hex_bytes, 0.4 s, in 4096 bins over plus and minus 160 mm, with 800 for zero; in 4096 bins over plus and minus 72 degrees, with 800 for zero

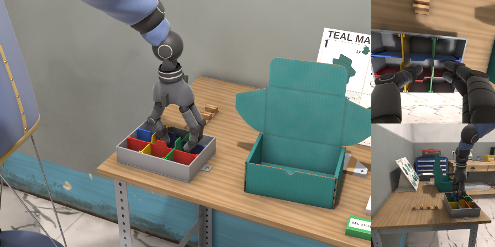R -37 857 1383, 7 100 -3, 89 -8 -44, 50, tips 0 -37 177, 15 35 178, -15 35 178. Camera 924, -1 50 86, 100 2 0

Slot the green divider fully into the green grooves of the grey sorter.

8018246BB800800800AC6800800800800800800800800800
